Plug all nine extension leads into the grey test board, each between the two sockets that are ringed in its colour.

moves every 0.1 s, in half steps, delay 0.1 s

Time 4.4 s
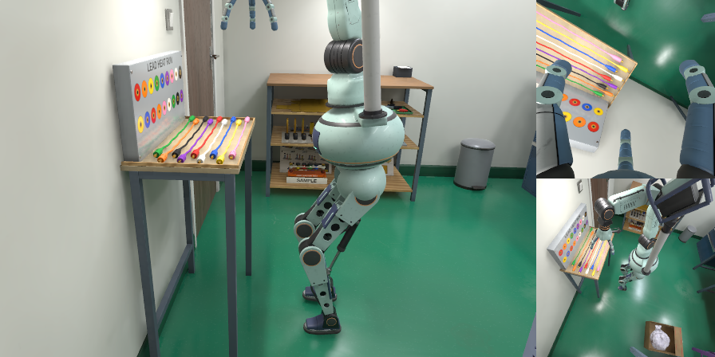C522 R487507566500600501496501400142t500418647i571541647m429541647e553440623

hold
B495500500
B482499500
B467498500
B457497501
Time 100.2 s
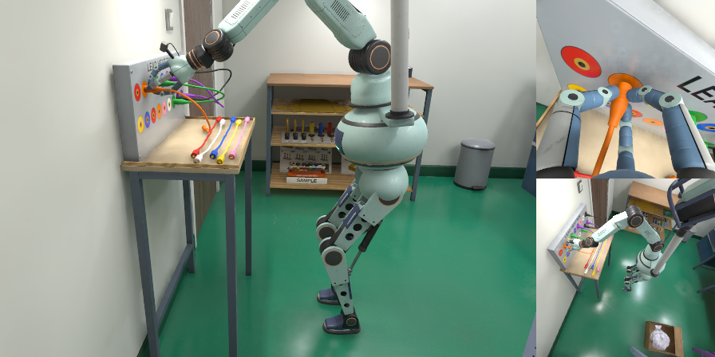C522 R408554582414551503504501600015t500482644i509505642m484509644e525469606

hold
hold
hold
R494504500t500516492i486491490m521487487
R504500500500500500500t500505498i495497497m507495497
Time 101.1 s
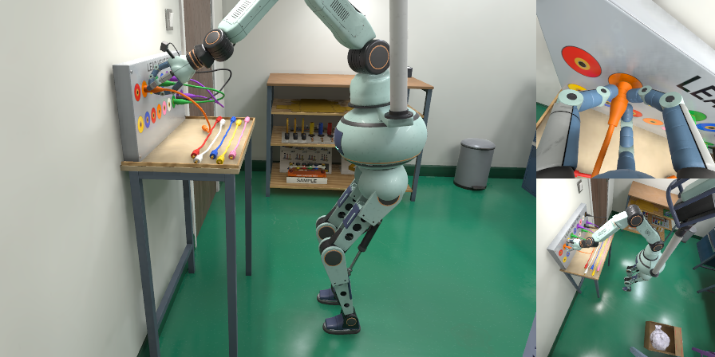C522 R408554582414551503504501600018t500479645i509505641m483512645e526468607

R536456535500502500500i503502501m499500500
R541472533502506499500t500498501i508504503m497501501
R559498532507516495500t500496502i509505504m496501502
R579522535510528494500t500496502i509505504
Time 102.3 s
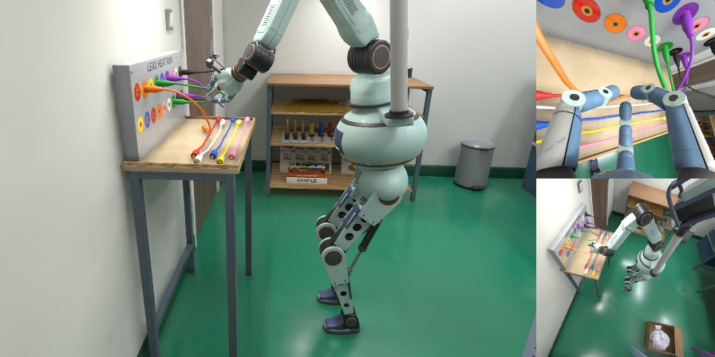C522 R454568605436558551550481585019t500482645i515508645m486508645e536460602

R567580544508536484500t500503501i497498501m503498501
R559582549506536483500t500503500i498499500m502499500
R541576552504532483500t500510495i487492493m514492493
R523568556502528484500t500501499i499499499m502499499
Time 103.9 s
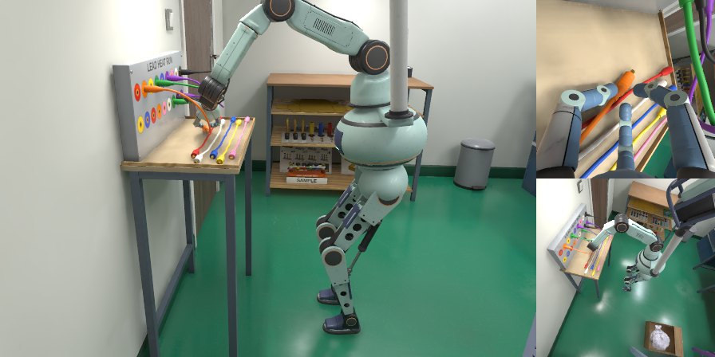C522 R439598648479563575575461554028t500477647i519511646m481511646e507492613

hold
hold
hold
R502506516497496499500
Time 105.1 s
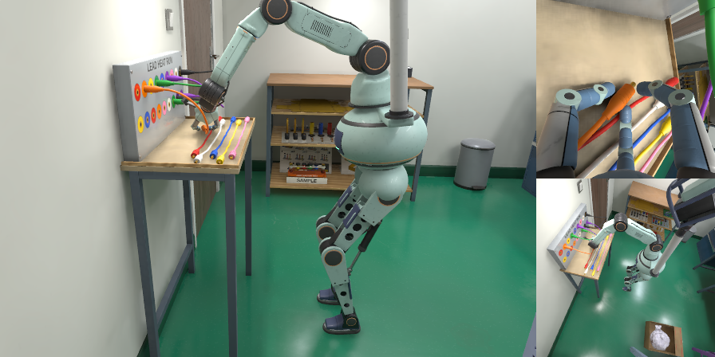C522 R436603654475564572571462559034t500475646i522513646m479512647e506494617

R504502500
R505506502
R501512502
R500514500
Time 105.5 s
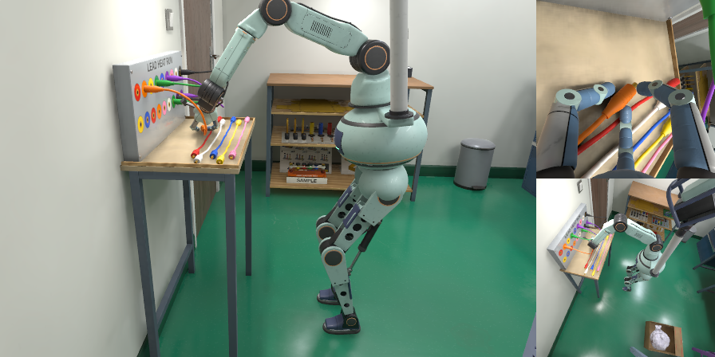C522 R436603654475564572571462559034t500475646i522513646m479513647e505495617

R500512500
R499512503
Rm496497501
Rt500498501
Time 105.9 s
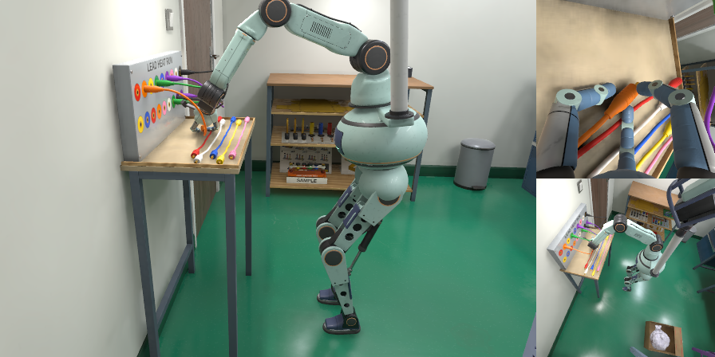C522 R436605653475564572571462559032t500477646i522513646m481515646e505496617

Rt500497501m495496501
Rt500503501i495498500m501494501
Rt500500501i499499499m498497500
R500512504t500505498i493496497m505493497
R498514505t500510496i486492494m512489494
Rt500510496i486492494m512488494
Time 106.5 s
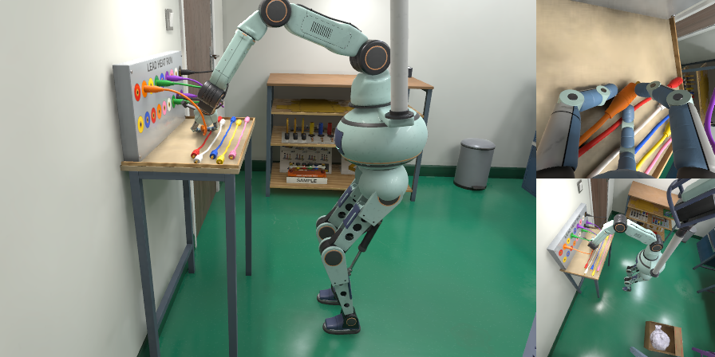C522 R436605653475565572571462559027t500480646i519511645m483514645e505496617

R499510503t500510496i487492494m512488493
R498506501t500511495i486492493m513487492
R501490497
R505470491
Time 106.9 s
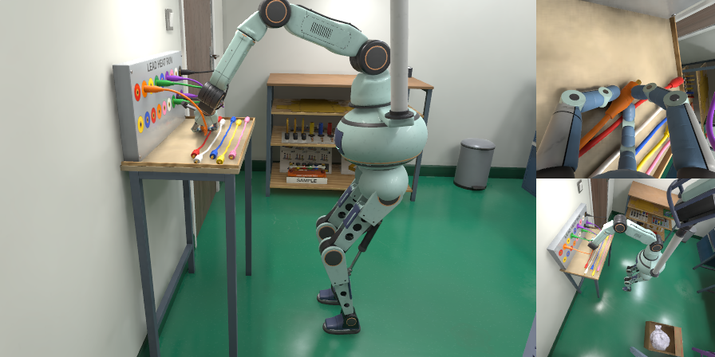C522 R436605653475564572571462559019t500483644i515509644m487513644e505496617

R515460479
R521464472t500507498i495497498m508491496
R514482481m508491495
hold
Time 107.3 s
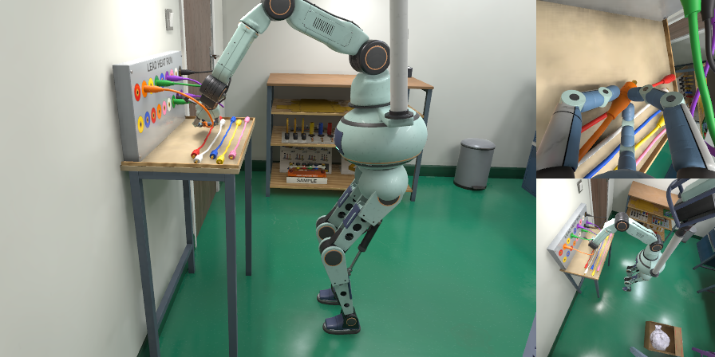C522 R439599650474564572571462559016t500482645i510506643m486512645e508490615

R500500500
hold
R506500498t500510495i493496496m511489493
R527500482t500515492i487493491m517486488
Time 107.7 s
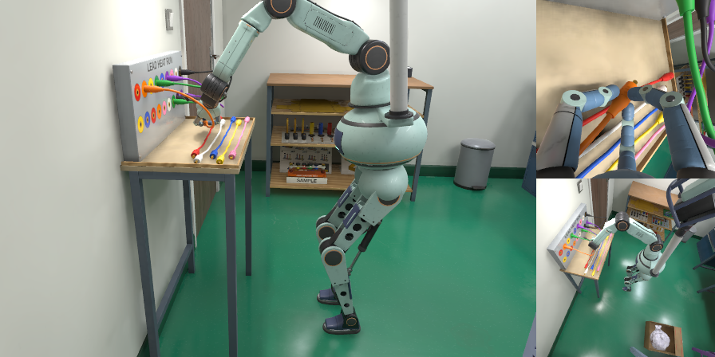C522 R439598649475564572571462559016t500482646i510506643m486512645e509489614

R552500468t500516492m518486488
R564500461t500517492i485491490m520485487
R565500458t500518491i484491489m521484486
R569500457t500520489i481489486m523482483
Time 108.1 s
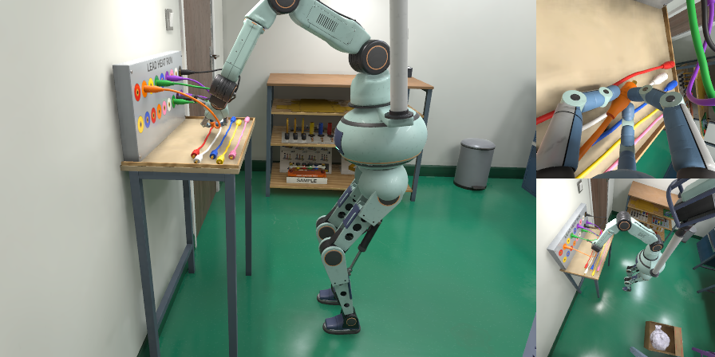C522 R449598643474564572571462559015t500483645i510506643m487512645e512485611

R574496455502500499500t500522487i479488484m526480479
R574480453504494498500t500523486i478488483m527479478
R569460452506486498500i479489484
R554434457509474496500
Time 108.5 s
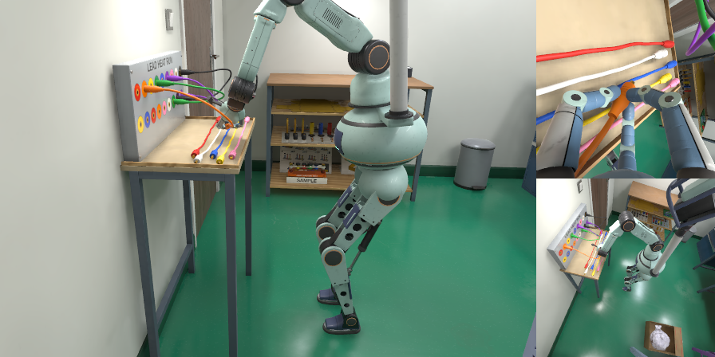C522 R464596633472563572569461561013t500484645i509505642m487512645e518478604

R540418460514464497500
R529428460514458498500
R520448459515454500500
R509468464516452502500
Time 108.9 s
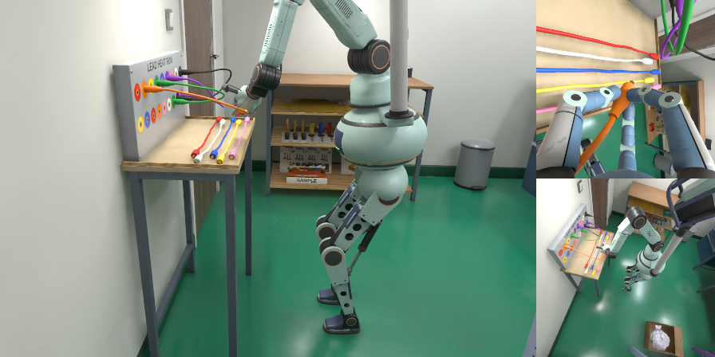C522 R473581623455558568551454573013t500484645i509505642m487512645e531465601

R500486468515452505500
R492502469514452503500
R486514471514452503500
R480526478512452504500
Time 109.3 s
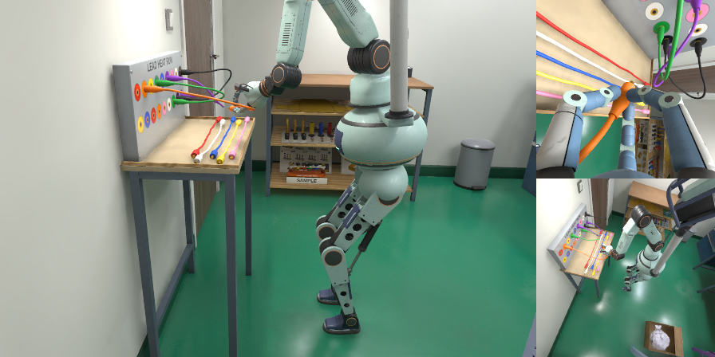C522 R473576615431549553524446581013t500484645i508505642m487512645e535462600

R478536483512450504500
R479544491512450504500i480489485m527478478
R480550498510450503500
R470550501507456501500t500523487i479488483m527479478
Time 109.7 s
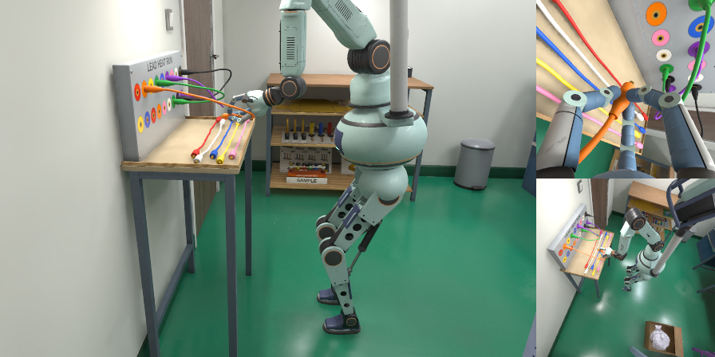C522 R468583610415543529496438579013t500484645i508505642m487512645e527469600

R457540507505466502500
R434516507503480503500
R412490506501492502500
R396472504
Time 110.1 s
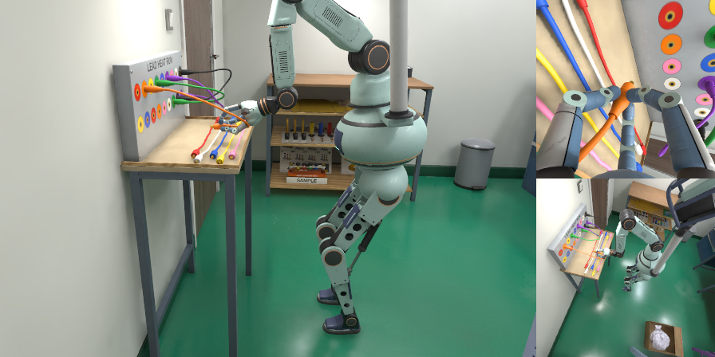C522 R458591610410542509477435573013t500484645i508505642m487512645e517478608

R389464504
R386458506
R394462504
R417468503
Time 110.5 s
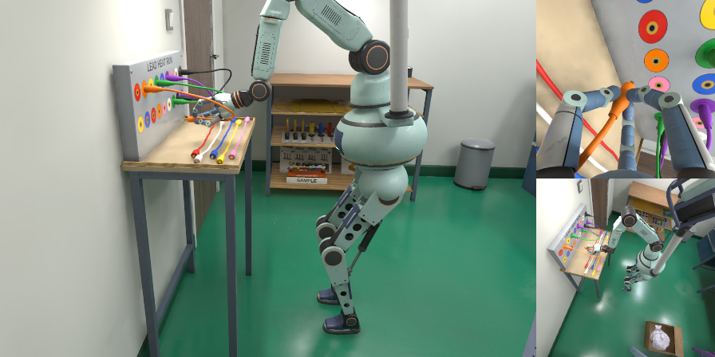C522 R435584611409541508477435572013t500484645i508505642m487512645e517475614

R445478503
R471488503
R492496501
hold
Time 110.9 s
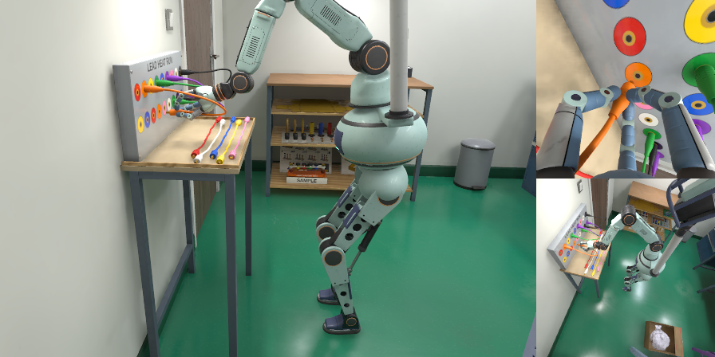C522 R421580612409541508477435572013t500484645i508505642m487512645e517476616

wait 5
R500502500
hold
hold
hold
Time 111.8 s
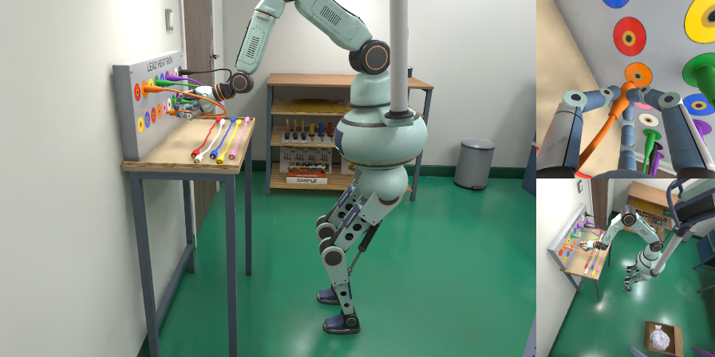C522 R421580612409541508477435572013t500484645i508505642m487512645e517476616

R490498502501500502500
R479496502500498504500
R481498501500498504500
R486498502502498504500
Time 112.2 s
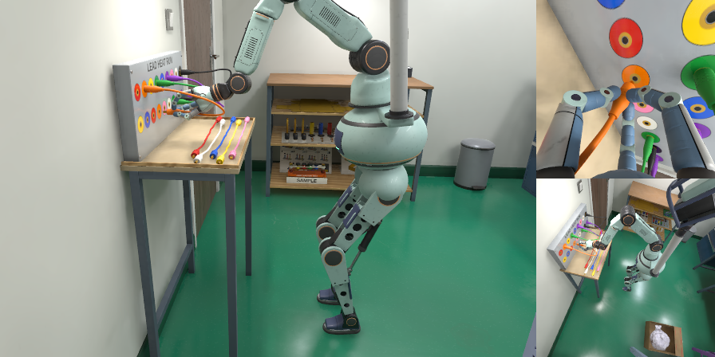C522 R419579612408539507477435572013t500484645i508505642m487512645e516477616

R489498500
R491498499
R490502502
R491504504
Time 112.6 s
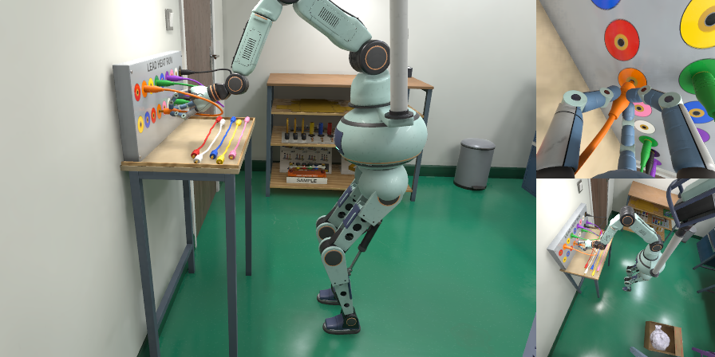C522 R416579612408538507478434571013t500484645i508505642m487512645e515478616

R491504504
R489500500
R487500499
R485500500
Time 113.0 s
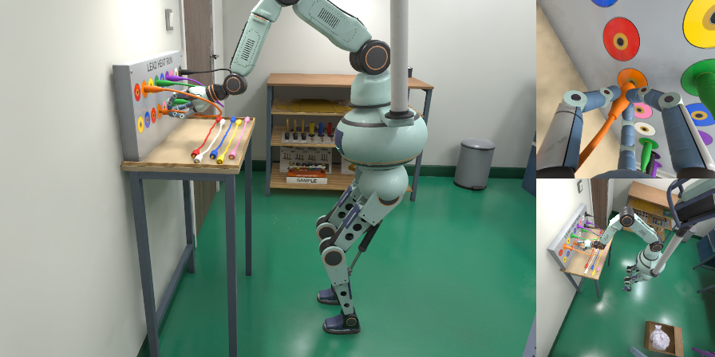C522 R415579613408538507478434571013t500484645i508505642m487512645e514479617

R489500500
hold
hold
hold
R489502500
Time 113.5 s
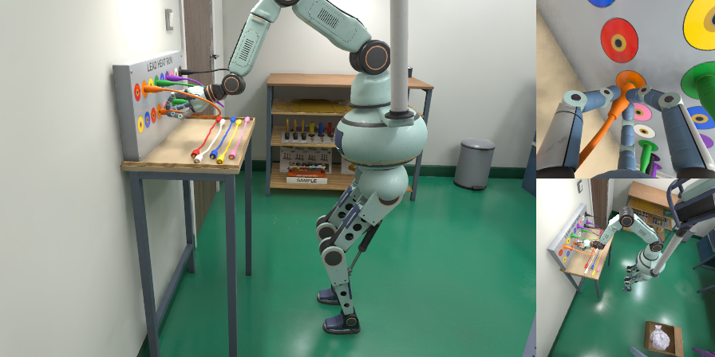C522 R413580613408538507478434571013t500484645i508505642m487512645e514480617

R483502500
R479502502
R475502502i480488485m529480478
R475504502
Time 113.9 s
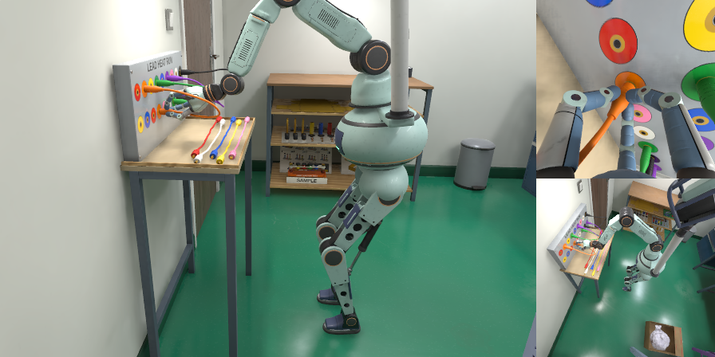C522 R412580613408538507478434571013t500484645i508504641m486512645e513480617

R478504500
hold
hold
R492502501t500512494i489494493m516489491
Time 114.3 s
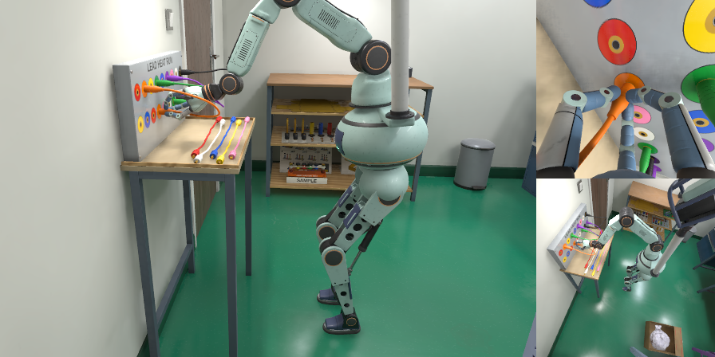C522 R412579613408538507478434572013t500484645i508504641m486512645e513481617

R503500501t500501500i499500500m501500500
Rt500498500i502501500m498501500
R500496500t500496500i503502500m496501500
R515480500t500493500i508505501m494501500
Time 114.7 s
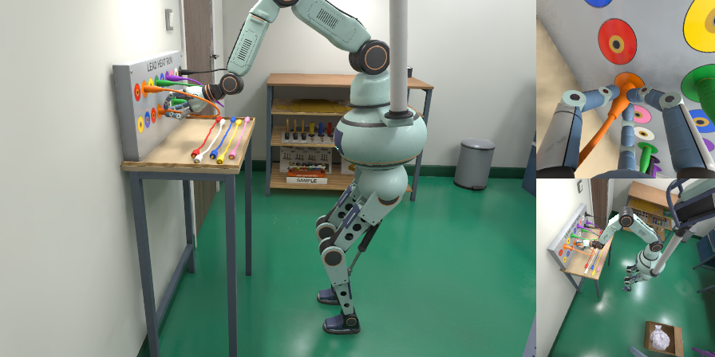C522 R412579613408538507478434572016t500482645i509505642m485513646e513480617

R532462500t500492500i511506503m493501500
R542460498t500494501i510506504m495500501
R545472499t500498501i507504503
R545484499i504502502
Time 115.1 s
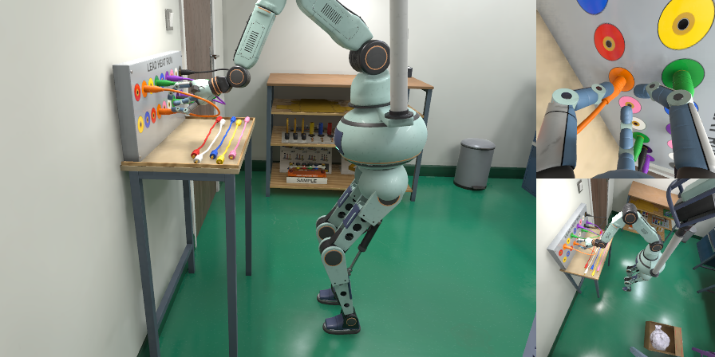C522 R419572613408538507478434572034t500473646i519511645m478514646e518473617

R549492499i503501501m499500500
R558498498i502501501
R564498498
R568500498
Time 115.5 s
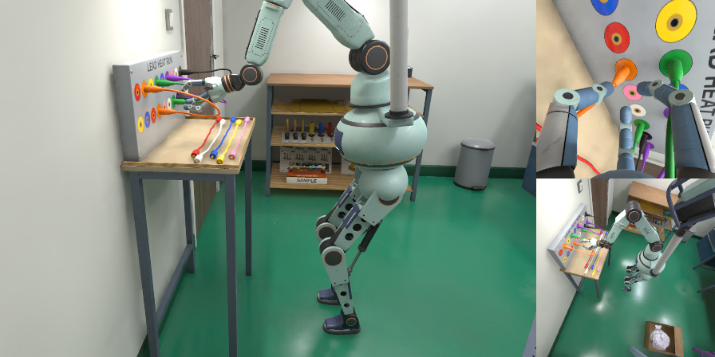C522 R431571612408538506478434572036t500474646i522513646m477514647e523468617

R570500497
R583498497500498496500
R590494498499492492500
R582482495496480480500
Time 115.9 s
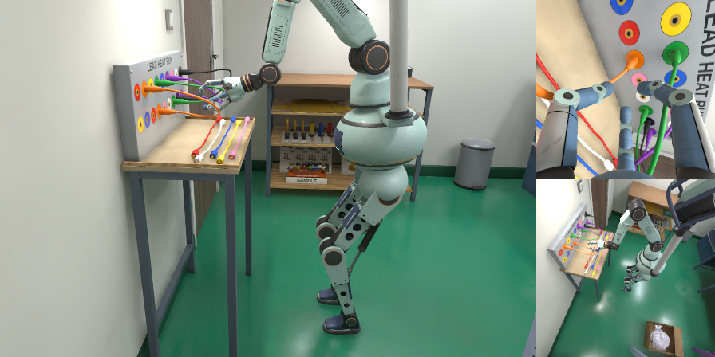C522 R448570611409540505475434571037t500474646i523513647m477514647e528463616

R567474490495466465500
R563482479495456461500
R562498466498452462500
R561520449501448465500
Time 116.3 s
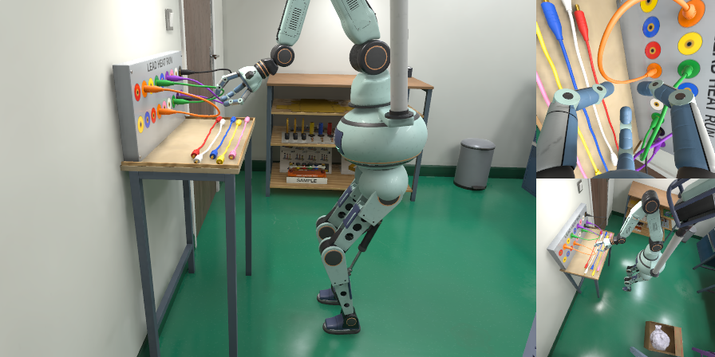C522 R464567607422560480443446562037t500474646i523513647m477514647e544450624

R562540434501444471500
R555558424500444478500
R542570423497446486500
R526580420493448492500
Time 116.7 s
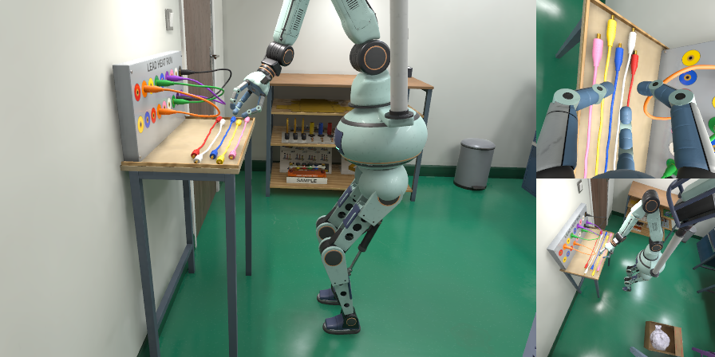C522 R477577591447572455415459533037t500474646i523513647m477514647e545450625

R511584426490450496500
R493576440490458497500
R473558461490468497500
R446538485493480499500
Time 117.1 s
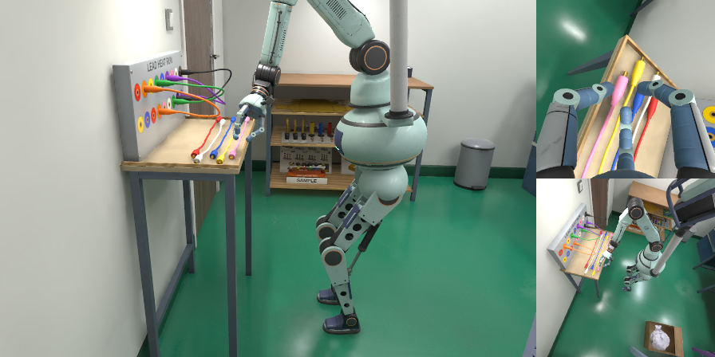C522 R479593576468570436407463506037t500474646i523513647m477514647e526464621

R422524506496488500500
R414510518
R415504524
R431500522
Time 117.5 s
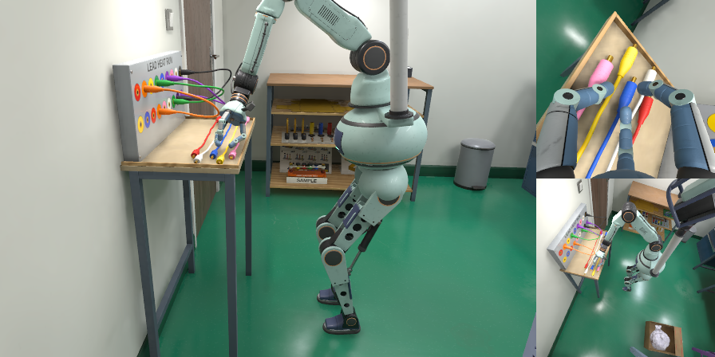C522 R463598578474568431407464500037t500474646i523513647m477514647e516475623

R443500519
R450498514
R457500511
R473500509
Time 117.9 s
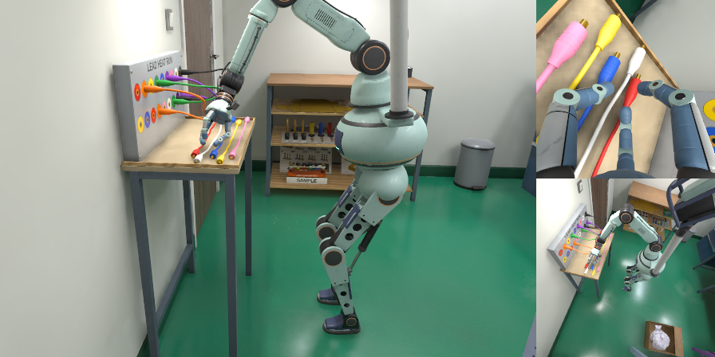C522 R450598581473568432407463500037t500474646i523513647m477514647e513480626

hold
hold
hold
R488504487
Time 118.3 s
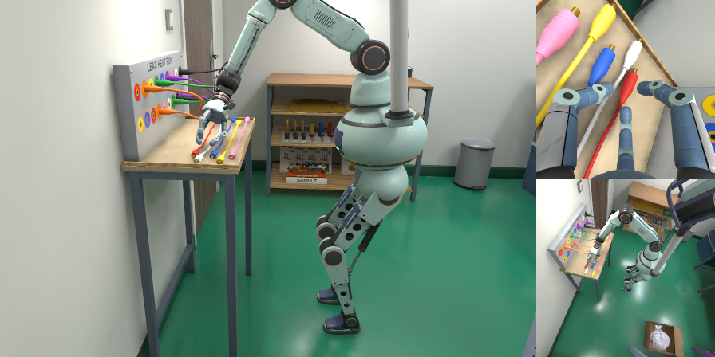C522 R448598582473568432407463501037t500474646i523513647m477514647e512481626

R478510477
R473514470
R472514468
R477516475
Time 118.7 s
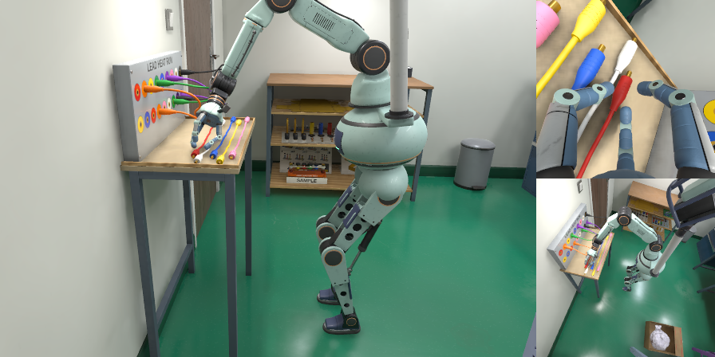C522 R444600577473568432407463500037t500474646i523513647m477514647e510484624

R481518484
R482512492
R482504499
R480502499
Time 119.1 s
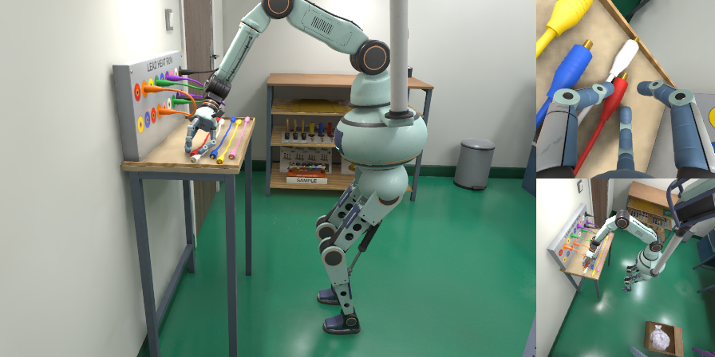C522 R439603574473568432407463500037t500474646i523513647m477514647e508489622

R481500501t500499500
R492500501
R503502501t500499501
R504506500
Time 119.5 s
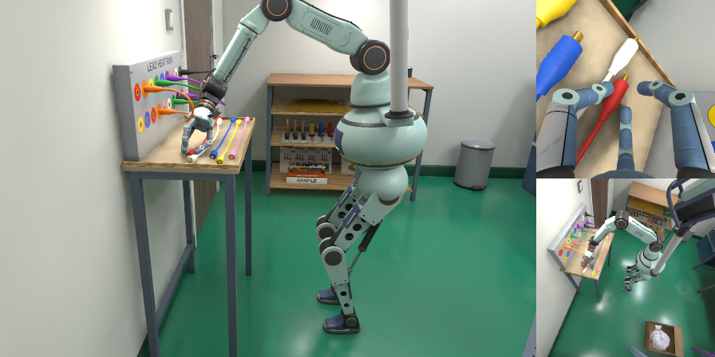C522 R437603574473568432407463501037t500473646i523513647m477514647e507491622

R503512501
R500514500
R500516500
R498516501
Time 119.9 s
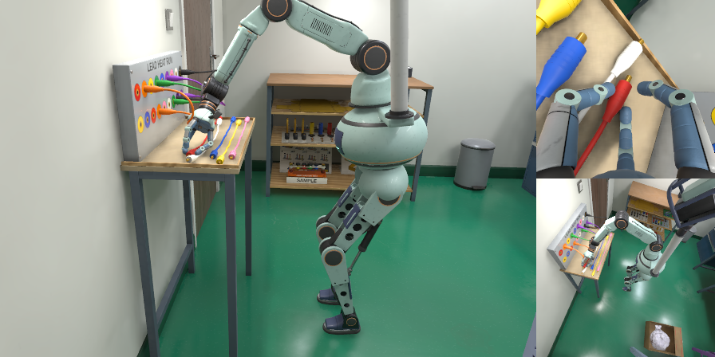C522 R438604574473567431407464501035t500476646i523513647m477514647e506492622

Rt500496501
Rt500494502
hold
Rt500501502i495497500m505497500
Rt500499501i498499499m502499499
Rt500503499i492495497m508495497
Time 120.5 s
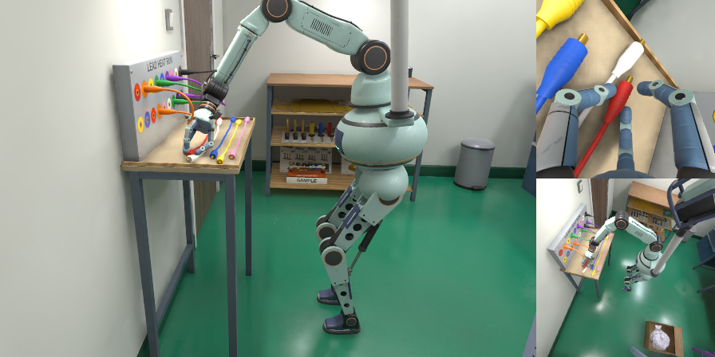C522 R438604574474567431407464501033t500478645i522513647m478513647e506492622

R494516500t500502501i496498500m504497500
Rt500501502m502498501
Rt500495502i499499501m497502501
Ri497498500m497501500
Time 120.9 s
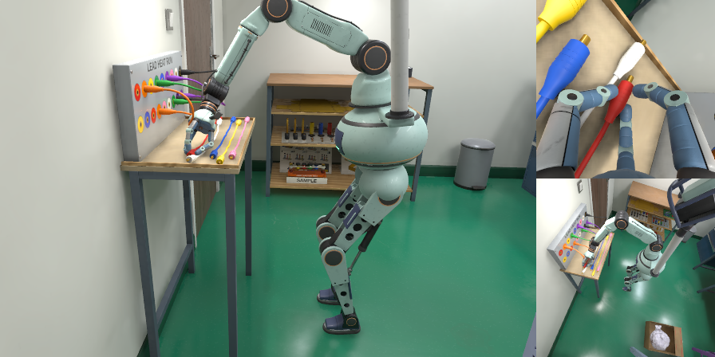C522 R438604574474567431406465501024t500480645i517510646m482511647e506492622

Ri496498500
hold
Ri496498500
Ri496498500
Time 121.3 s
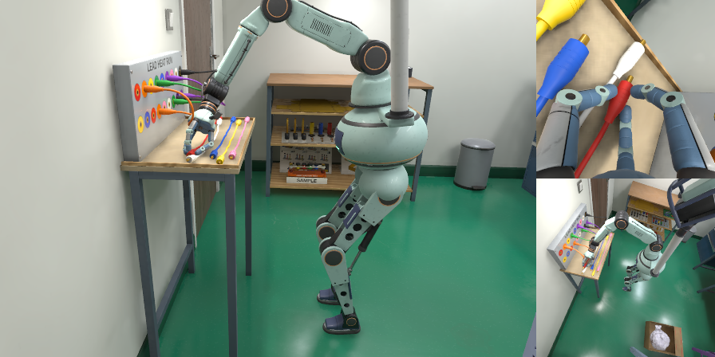C522 R438604574474567431406465501025t500479645i513508646m479512647e506492622

Ri496498500
Ri496498500
Rt500499501i496497498m505497498
R494512500t500502500i493496496m508496497
